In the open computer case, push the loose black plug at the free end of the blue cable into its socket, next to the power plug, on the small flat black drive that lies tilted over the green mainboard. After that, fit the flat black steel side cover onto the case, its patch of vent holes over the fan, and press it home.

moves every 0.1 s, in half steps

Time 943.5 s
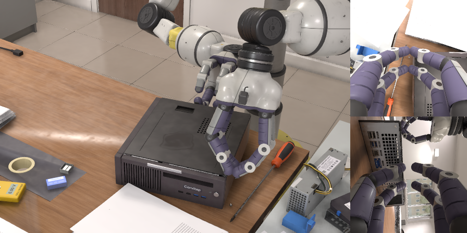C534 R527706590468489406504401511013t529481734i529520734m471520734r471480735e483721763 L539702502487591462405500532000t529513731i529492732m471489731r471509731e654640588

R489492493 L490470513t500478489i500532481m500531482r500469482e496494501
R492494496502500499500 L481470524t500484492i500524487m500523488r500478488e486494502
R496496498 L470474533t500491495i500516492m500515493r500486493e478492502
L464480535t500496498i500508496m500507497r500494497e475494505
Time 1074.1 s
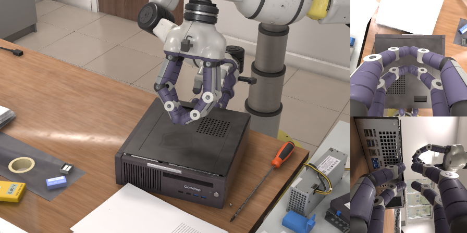C534 R526706587468488406504401511014t530480734i529520734m471520734r471481734e484720762 L508686532487591461405500533000t530512731i529493731m471490731r471509731e631634593

Lt500479490i500531483m500531483r500470483
Lt500485493i500523488m500522488r500478488
Lt500492496i500515493m500514493r500486493
Lt500498498i500506497m500506497r500494497
Lt500503501i500498501m500498501r500503501
Lt500504501i500495502m500496502r500505502
hold
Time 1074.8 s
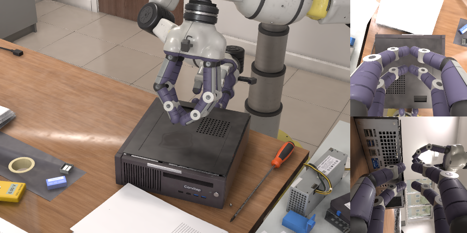C534 R526706587468488406504401511014t530480734i529520734m471520734r471481734e484720762 L508686532486591461405500533000t530515732i529490733m471487732r471512732e631634593

Lt500493497i500510496m500510496r500489496
Lt500480491i500528486m500528486r500472486
Lt500473487i500537478m500538478r500462478
Lt500479490i500530483m500531483r500470483
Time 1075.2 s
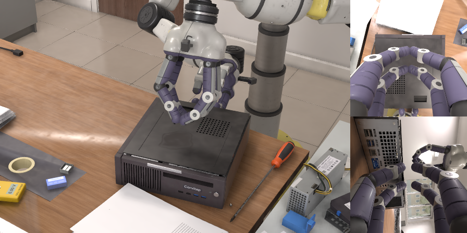C534 R526706587468488406504401511014t530480734i529520734m471520734r471481734e484720762 L508686532486591461405500533000t530512731i529493732m471490731r471509731e631634593

Lt500486493i500522488m500522488r500478488
Lt500492496i500514493m500514493r500486493
Lt500498498i500505497m500506497r500494497
Lt500504501i500497501m500497501r500502501
Lt500505502i500495502m500495502r500504502
hold
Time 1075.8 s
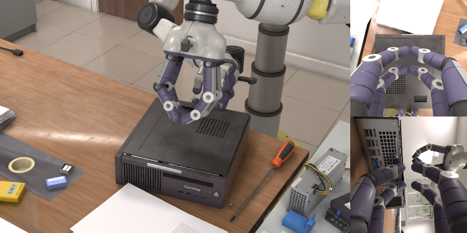C534 R526706587468488406504401511014t530480734i529520734m471520734r471481734e484720762 L508686532486591461405500533000t530516732i529490733m471486732r471511732e631634593

Lt500492498i500510496m500511496r500490496
R501500504 L502508509510500497500t500479491i500528486m500529486r500472486
R503500510 L506520523524500491500t500472486i500538477m500538478r500463478
R503502513 L508528532532500489500t500480490i500528484m500529484r500472484
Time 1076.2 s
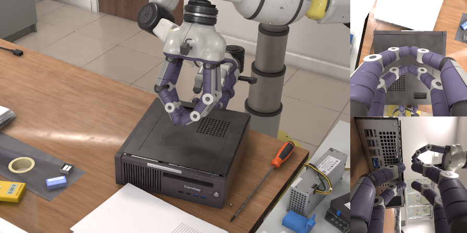C534 R526706588468488406504401511014t530480734i529520734m471520734r471481734e484721763 L509688535489594469405500533000t530512731i529493731m471490731r471509731e628634594

R503502513e494500508 L509530536534500487500t500487494i500520490m500520490r500480490
R505500512e494500505 L510530534532500489500t500493496i500512494m500512494r500488494
R506498513e496502508 L507528530528498490500t500499498i500504498m500503498r500497498
R506502510 L508528522521498491500t500505501i500495502m500495502r500505502
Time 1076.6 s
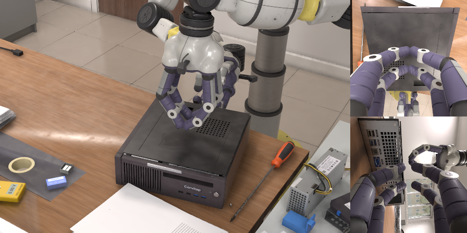C534 R527706591468489406504401511014t530480734i529520734m471520734r471481734e483721764 L511695543497600493405499532000t530514731i529493732m471489731r471510731e619633598

L506524516513500494500
R500500500 L503524510507500496500
L501520502503500497500t500488496i500515493m500516493r500484493
L500518500t500476490i500532483m500533483r500467483
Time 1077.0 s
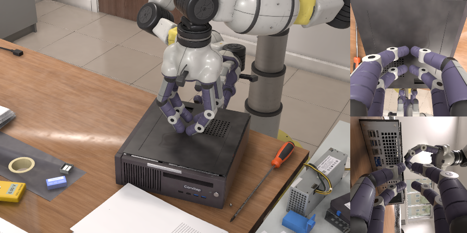C534 R527706592468488406504401511014t530480734i529520734m471520734r471481734e483721765 L512700546500600500405500532000t530514732i529492732m471488732r471510732e616634600

L500512500t500474487i500536479m500537479r500463479
L500510500t500481491i500528485m500528485r500472485
L500508500t500488494i500520490m500520490r500481490
L500508500t500494496i500512494m500512494r500489494
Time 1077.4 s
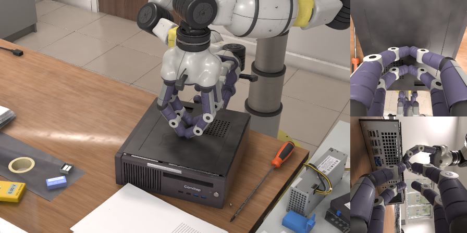C534 R527706592468488406504401511014t530480734i529520734m471520734r471481734e483721765 L512703546500600500405500532000t530512731i529493732m471489731r471509731e616635600

L502506499t500500499i500503498m500503498r500497498
L500506497t500506501i500495502m500495502r500505502
L499510498t500492497i500512495m500513495r500487495
L500512500t500480491i500528485m500530485r500471485
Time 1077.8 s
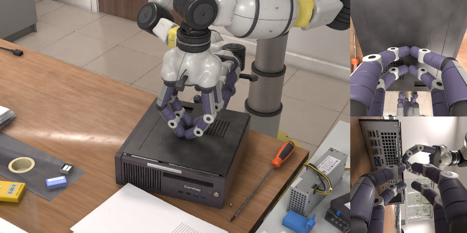C534 R527706592468488406504401511014t530480734i529520734m471520734r471481734e483721765 L512703546500600500405500532000t530514731i529492731m471488731r471510731e616635600

L500514500t500473487i500536479m500538479r500463479
L502516499t500474488i500536480m500537480r500463480
L504520499t500474488m500537480r500463480
L504520499t500474488i500537479m500538480r500463480
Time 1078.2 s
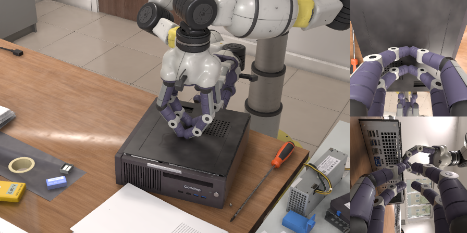C534 R527706592468488406504401511014t530480734i529520734m471520734r471481734e483721765 L511703546499600499406499533000t530512731i529493731m471490731r471508731e616635600

Lr500462480
Lt500473488i500538479m500539480
Lr500462479
Li500539478
Lm500540479
Lt500473487r500461479
R497502497 Li500540478
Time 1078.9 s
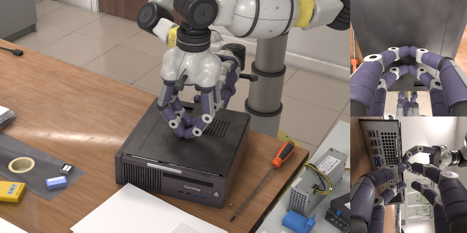C534 R527706592468488406504401511014t530480734i529520734m471520734r471481734e483721765 L511703546499600500406499533000t530511732i529492732m471490732r471508732e616635600

Lr500460478
Li500540477
Lt500472486m500540478
hold
L504524499
L504526499
L504528499
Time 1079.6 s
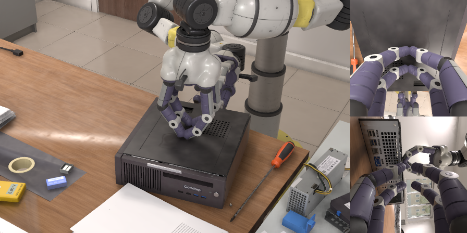C534 R527706592468488406504401511014t530480734i529520734m471520734r471481734e483721765 L511703546499600499406499533000t530511733i529492733m471490732r471508732e616635600

L504530499
hold
L506534498
L506536498
L506538498
L504540499
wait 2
L507542499
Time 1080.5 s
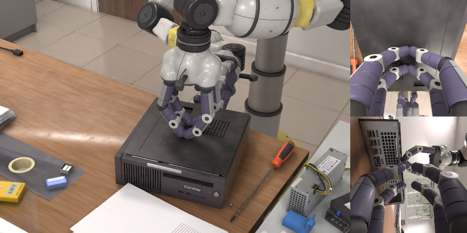C534 R527706592468488406504401511014t530480734i529520734m471520734r471481734e483721765 L511703546499600499406499533000t530511733i529492733m471490732r471508732e616635600

L507544499
L506546501
L506548501500502497500
L506552501
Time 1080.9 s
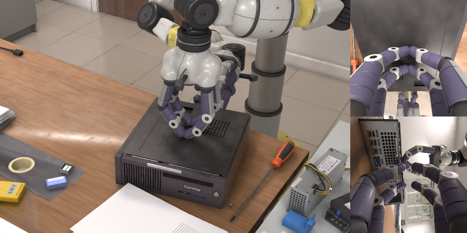C534 R527706592468488406504401511014t530480734i529520734m471520734r471481734e483721765 L511703546498600499406499534000t530511733i529492733m471490732r471508732e616636600

hold
L507554502
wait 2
L506548501
L504542502
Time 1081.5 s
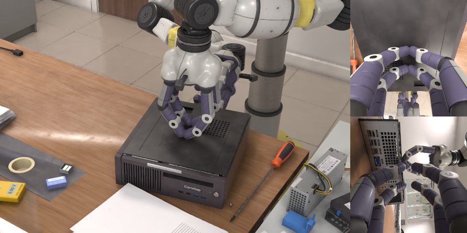C534 R527706592468488406504401511014t530480734i529520734m471520734r471481734e483721765 L511703546498600500406499533000t530511733i529492733m471490732r471508732e616636600

L504536502
L503530500
L503524500
L503518500
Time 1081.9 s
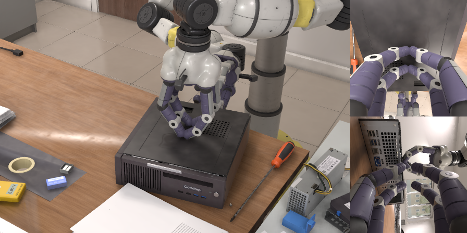C534 R527706592468488406504401511014t530480734i529520734m471520734r471481734e483721765 L511703546499600499406499533000t530511733i529492733m471490732r471508732e616635600

L502512499
L500506500
L500500500
L500492500
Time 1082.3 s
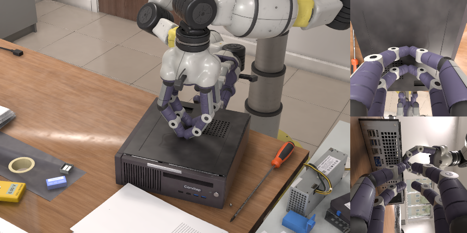C534 R527706591468488406504401511014t530480734i529520734m471520734r471481734e483721765 L511703546499600500406500534000t530511733i529492733m471490733r471508733e616635600

L500484500
L500480500
L500488500
hold
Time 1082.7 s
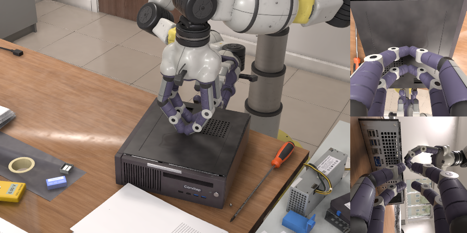C534 R527706592468488406504401511014t530480734i529520734m471520734r471481734e483721765 L511700546500600499406500534000t530511733i529492733m471490733r471508733e615633600

hold
hold
R499496493 Lt500475487i500537479m500537480r500463479
R497494487 Lt500481490i500530484m500530485r500471484
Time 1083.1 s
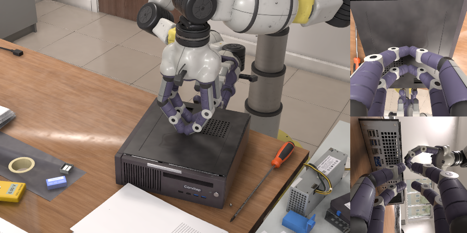C534 R527706591468488406504401511014t530480734i529520734m471520734r471481734e483721764 L511700546500600500406500534000t530511733i529492733m471490733r471508733e615633600

R496492485 Lt500487493i500522489m500522489r500479489
R497492490502500499500 Lt500493496i500513494m500513494r500487494
R496494493 Lt500499499i500504498m500505498r500496498
R498498494 Lt500502500i500499500m500499500r500501500
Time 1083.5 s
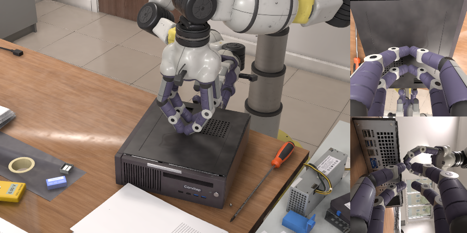C534 R526704588468489406504401510014t530480734i529520734m471520734r471481734e484720762 L511700546500600500406500534000t530513733i529492733m471489733r471509733e615633600

R498500494 Li500499500
R498500494
Lt500495498i500507497m500507497r500493497
R497502497 Lt500484492i500523488m500523488r500477488
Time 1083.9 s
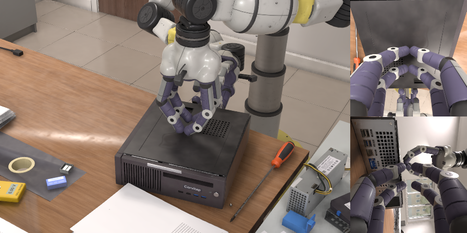C534 R526704587468489406504401510014t530480734i529520734m471520734r471481734e484720762 L511700546500600500406500534000t530514733i529491733m471488733r471510733e615633600

Lt500475486i500536478m500537478r500464478
Lt500480489i500529483m500530483r500470483
Rt500500501 Lt500487493i500521489m500521489r500479489
Lt500493496i500512493m500513493r500487493
Lt500499499i500504498m500505498r500496498
Lt500504501i500495502m500496501r500504501
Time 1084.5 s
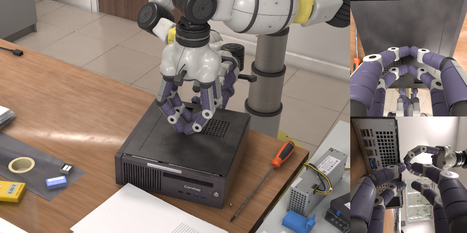C534 R526704587468489406504401510013t530481735i529520734m471520734r471481734e484720762 L511700546500600500406500534000t530514732i529492732m471489732r471510732e615633600

Rt499499500 Lt500504501r500504501
hold
Lt500489496i500516493m500516493r500484493
Rt500498500 Lt500476489i500532482m500532483r500468483
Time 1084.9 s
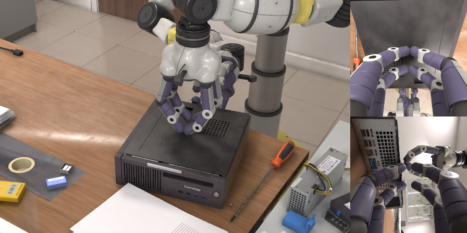C534 R526704587468489406503401510013t529481734i529520734m471520734r471481734e484720762 L511700546500600500406500534000t530513731i529493732m471489731r471509731e615633600

Lt500475487i500535479m500535480r500465479
Lt500482491i500526485m500527486r500474485
Lt500489495i500518491m500518492r500482491
Rt500499501 Lt500495497i500510495m500510495r500490495
Lt500501499i500501499m500502499r500498499
Lt500505501i500495502m500495502r500505502
Rt501498501 Li500495502
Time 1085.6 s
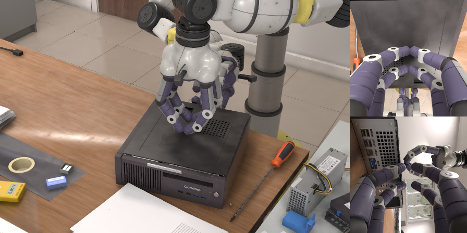C534 R526704587468489406503401510013t529481734i529520734m471520734r471481734e484720762 L511700546500600500406500534000t530515731i529491732m471488732r471511732e615633600

Lr500503501
Lt500489497i500514494m500515494r500485494
R500500497 Lt500477490i500531483m500532484r500468484
Rt500498501 Lt500473487i500537478m500537479r500463479
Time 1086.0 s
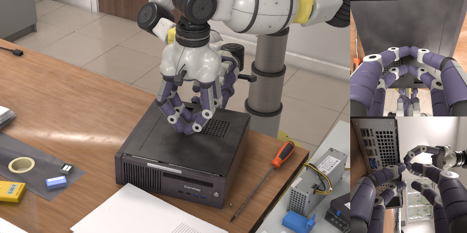C534 R526704587468489406503401510013t530481734i529520734m471520734r471481734e484720762 L511700546500600500406500534000t530512731i529493732m471489731r471509731e615633600

R499500496 Lt500480490i500529484m500530484r500471484
R499500496 Lt500487493i500521489m500521489r500479489
R499498496 Lt500493496i500513493m500513493r500487493
Lt500499499i500505498m500505498r500495498
Rt500497501 Lt500504501i500496501m500497501r500503501
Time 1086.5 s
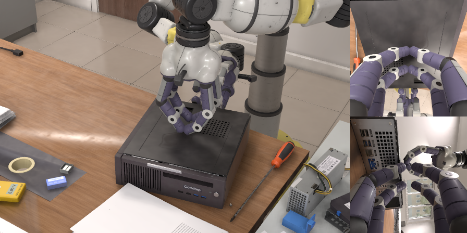C534 R526704587468489406503401510013t530481734i529520734m471520734r471481734e484720761 L511700546500600500406500534000t530513731i529492731m471489731r471509731e615633600

R499498498 Lt500505502i500495503m500496502r500505502
Rt499497501 Li500496502
Rt499497501 Lt500491497i500512495m500512495r500488495
Lt500478490i500530484m500530485r500470485
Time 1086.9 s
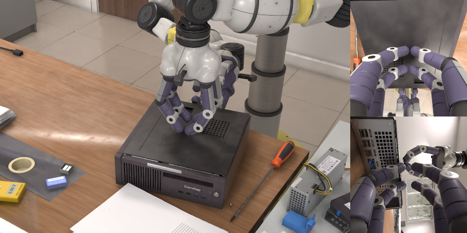C534 R526703587468489406503401510014t529480735i529520734m471520734r471481734e484720761 L511700546500600500406500534000t530515732i529491732m471488732r471511732e615633600

Lt500473487i500537478m500537479r500462479
R499502498 Lt500481490i500528484m500529484r500471484
Lt500487493i500520489m500521489r500480489
Lt500493496i500512494m500513494r500488494
Lt500499499i500504498m500504498r500496498
Rt500498501 Lt500505501i500495502m500496501r500504501
